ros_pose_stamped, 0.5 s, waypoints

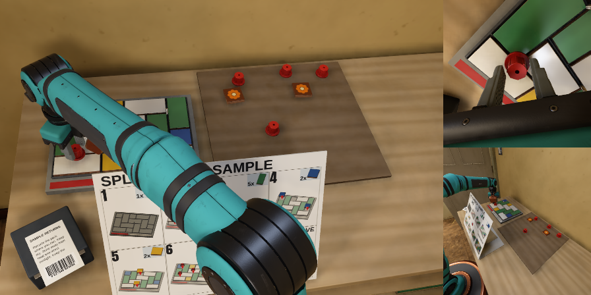R 763 323 55, 0 0 -100, 80 -61 0, 36. Base. Camera 111 231 884, 54 -24 -81, -32 -95 6
pose: {position: {x: 0.7632, y: 0.3228, z: 0.0553}, orientation: {x: 0.896, y: 0.444, z: -0.002, w: 0.001}}
gripper: {position: 0.0357}
base: {forward: 0.0000, left: 0.0000, turn_left: 0.000}

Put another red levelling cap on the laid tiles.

pose: {position: {x: 0.7556, y: 0.2395, z: 0.1086}, orientation: {x: 0.772, y: 0.635, z: -0.001, w: 0.001}}
base: {forward: 0.0000, left: -0.0001, turn_left: 0.000}
